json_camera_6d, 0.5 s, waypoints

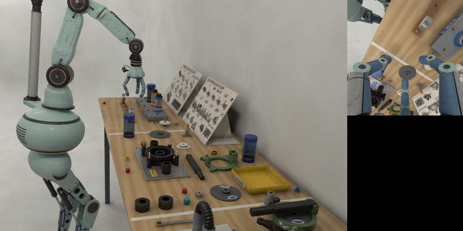R -206 -120 1822, -6 95 31, 93 -6 37, 68, tips 0 -42 147, 37 21 147, -37 21 147. Base. Camera 641, 5 -95 -30
{"arm": {"position": [-0.206, -0.120, 1.822], "rotation": [-0.372, -0.309, 0.875, 0.926, -0.063, 0.372], "gripper": 0.068, "thumb": [0.000, -0.042, 0.147], "index": [0.037, 0.021, 0.147], "middle": [-0.037, 0.021, 0.147]}, "base": [0.000, 0.000, 0.000]}

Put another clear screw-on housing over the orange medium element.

{"arm": {"position": [-0.225, -0.058, 1.707], "rotation": [-0.789, -0.233, 0.569, 0.611, -0.202, 0.765], "gripper": 0.068, "thumb": [0.000, -0.042, 0.147], "index": [0.036, 0.020, 0.147], "middle": [-0.037, 0.021, 0.147]}, "base": [0.000, 0.000, 0.000]}
